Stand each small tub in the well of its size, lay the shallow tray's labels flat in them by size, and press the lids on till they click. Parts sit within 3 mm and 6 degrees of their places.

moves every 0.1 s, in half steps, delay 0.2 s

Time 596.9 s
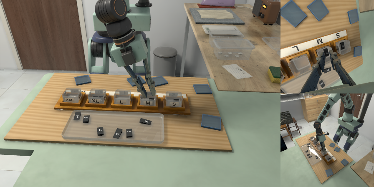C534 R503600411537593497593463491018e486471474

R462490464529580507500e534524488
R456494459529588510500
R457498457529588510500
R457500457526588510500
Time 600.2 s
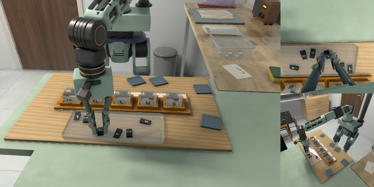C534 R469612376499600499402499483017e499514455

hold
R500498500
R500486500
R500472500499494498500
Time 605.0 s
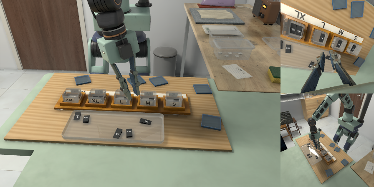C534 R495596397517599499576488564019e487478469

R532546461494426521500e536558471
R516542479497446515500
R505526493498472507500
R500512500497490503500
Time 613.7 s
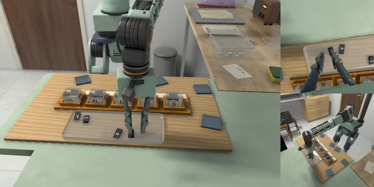C534 R496611376499600499400499493025e513518460

R491486495
R482484491
R480486491
R482492494
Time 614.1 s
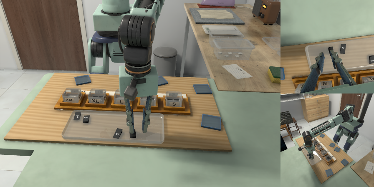C534 R496609375499600500400499493025e511518459

R489496496
hold
hold
hold
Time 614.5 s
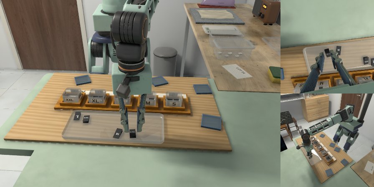C534 R493608374500600500400500493025e509517458

R500512500
R500522500500498500500
R500522500
R500512500
hold
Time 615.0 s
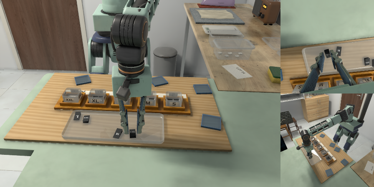C534 R493611374500600500400500492025e509519458

R500502500
hold
hold
R500500500500500500485
hold
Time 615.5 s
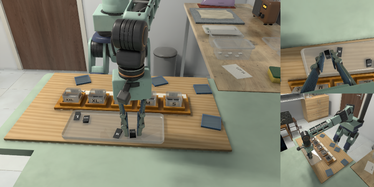C534 R493612374500600500400500492025e509519458

hold
hold
hold
hold
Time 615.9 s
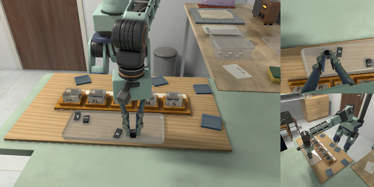C534 R493612374500600500400500492014e509519458

R500492500
R500480500
R495464504500482503500
R488452510501450507500e512470511
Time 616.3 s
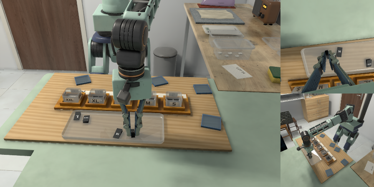C534 R493611374500600500400500492011e509518458

R475450520505426509500e512464518
R460458533506414511500e514456520
R446466544509406511500e515450524
R442476550510404512500
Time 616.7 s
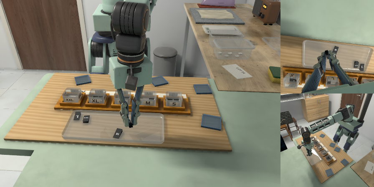C534 R489601377494600500412495453011e512510462

R440486549513404513500
R440492549516404510500
R438494551517404512500
R438496551520406512500e497462518
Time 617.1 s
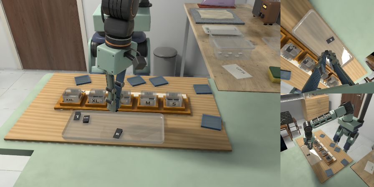C534 R478597386487599500456494410011e514501466

R441500551523406512500
R438502551524406511500
R438500551526408510500
R438500551529408510500
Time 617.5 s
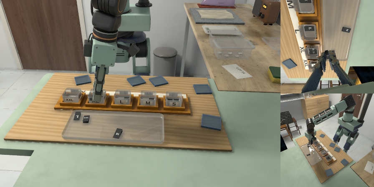C534 R463596398476597501535510407011e511489471

R440502549530408512500
R440504549532410510500
R449508545529422507500e478478508
R466510531522444505500
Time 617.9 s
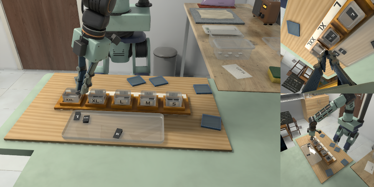C534 R451596408468595502580528447011e506483473

R481508515514468504500
hold
R498500501501498502500
hold
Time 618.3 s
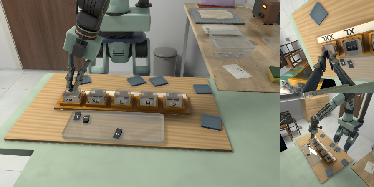C534 R442598415463593502593537493011e502479474

hold
R493520501
R488536502
R487534503
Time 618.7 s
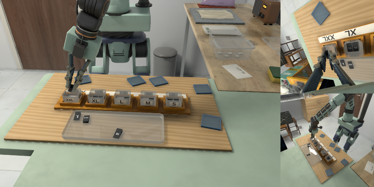C534 R442598415462593502592538493011e502479474

R491520502
R497508500
R500504500
hold
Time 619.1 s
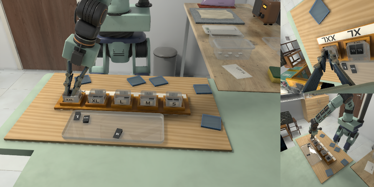C534 R440604415462593502592538493011e501483470

hold
R500500500500500500507
hold
hold
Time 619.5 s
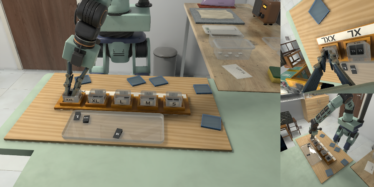C534 R440605415462593502592538493011e501483470

hold
R500496500
R510474500
R522454495
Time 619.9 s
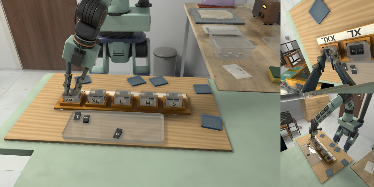C534 R440605415462593502592538493018e501482470

R538454474498502494500
R550468451497506487500
R564482432496510483500
R573494425496510480500
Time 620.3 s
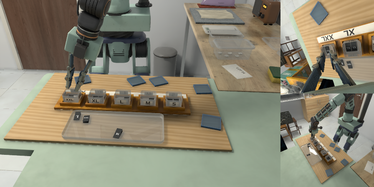C534 R444597413464593502593536492018e502479474

R577498421496510480500
R578502418496512480500
R575508421495512481500
R575514421495510481500
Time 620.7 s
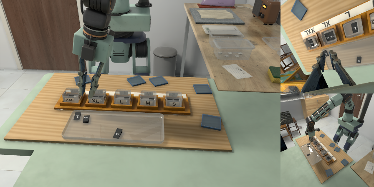C534 R460595398477597502596523484018e499483469

R573530425496510480500
R565546434496510480500
R540548457494508484500e486552470
R518542480495504488500e496532485
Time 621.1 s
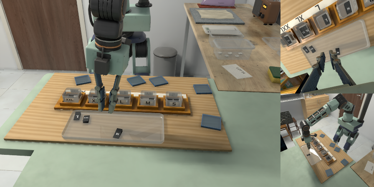C534 R476598381491600501597509476018e495495460

R505524493498502494500e493512495
Re494500499
hold
hold
